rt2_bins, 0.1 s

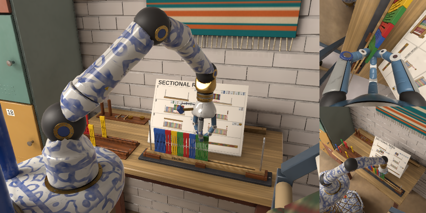R 538 -118 135, -4 0 -100, 94 34 -4, 7, tips 0 -16 146, 7 6 144, -7 6 145. Base. Camera -251 -632 664, 67 63 -39, 67 -74 -3

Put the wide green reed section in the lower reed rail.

0 128 128 128 128 128 128 234 128 126 128 130 129 128 125 129 128 128 128 128
